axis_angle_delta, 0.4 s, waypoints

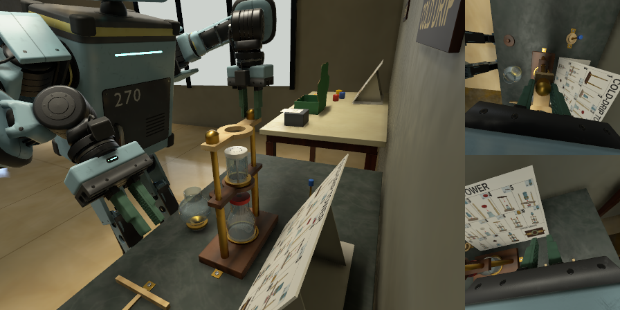R 472 -345 281, 64 0 -77, 0 -100 0, 18. L 455 49 352, -1 -1 -100, 99 -11 -1, 31. Base. Camera 760 -548 519, -49 78 -39, 86 50 -7

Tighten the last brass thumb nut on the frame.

right position: 0.0 0.0 0.0
left position: 0.0 0.0 0.0; rotation: -0.01 -0.01 -1.00 49.9; gripper: 2.0
base: 0.0 0.0 0.0
